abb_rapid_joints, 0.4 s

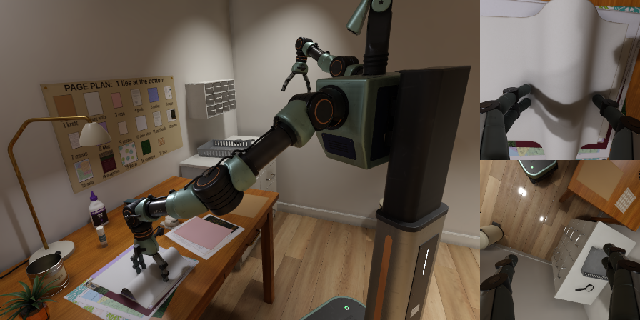R joints 103 6 16 7 -113 -65, 691 -273 518, 10 13 -99, 46 88 16, 126, tips 0 -75 146, 12 74 147, -12 74 147. L joints -6 62 58 68 -70 3, 328 690 17, 0 0 -100, -84 -54 -1, 94, tips 0 59 145, 12 -52 146, -12 -53 146. Torso joints 715. Base. Camera -435 744 640, 83 -46 -33, -50 -86 -6
T_ROB_R: MoveAbsJ [103.0,5.9,15.8,7.1,-113.2,-65.1], vmax, fine, tool0;
T_ROB_R: g_MoveTo 126.1;
T_ROB_R: Set_thumb [0.0,-74.9,145.6];
T_ROB_R: Set_index [11.5,73.6,146.7];
T_ROB_R: Set_middle [-11.5,73.6,146.7];
T_ROB_L: MoveAbsJ [-6.0,61.6,58.1,68.4,-69.8,2.9], vmax, fine, tool0;
T_ROB_L: g_MoveTo 94.3;
T_ROB_L: Set_thumb [0.0,59.2,144.8];
T_ROB_L: Set_index [11.5,-51.8,145.9];
T_ROB_L: Set_middle [-11.5,-52.7,145.9];
Set_torso [715.1];
Set_base [0.0,0.0,0.0];

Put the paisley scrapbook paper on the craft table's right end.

T_ROB_R: MoveAbsJ [103.1,5.9,15.5,7.0,-113.1,-65.1], vmax, fine, tool0;
T_ROB_L: MoveAbsJ [-6.9,62.4,59.2,69.3,-69.9,3.7], vmax, fine, tool0;
T_ROB_L: g_MoveTo 62.6;
T_ROB_L: Set_thumb [0.0,45.1,145.3];
T_ROB_L: Set_index [11.5,-32.3,146.4];
T_ROB_L: Set_middle [-11.5,-33.4,146.4];
Set_base [0.1,-0.1,0.0];
